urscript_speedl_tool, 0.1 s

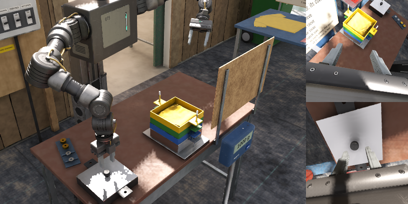R -180 929 960, 0 100 0, 70 0 71, 43. L 231 650 1531, -22 71 -67, -95 0 31, 71. Base. Camera 1049, 0 55 83, 100 -1 0

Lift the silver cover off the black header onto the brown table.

speedl(in_tool([0.001, -0.004, 0.021, 0.00, 0.00, 0.00]), a=5) # right
rq_move(156) # right
speedl(in_tool([0.000, 0.000, 0.000, 0.00, 0.00, 0.00]), a=5) # left
rq_move(90) # left
set_base([0.000, 0.000, 0.00])
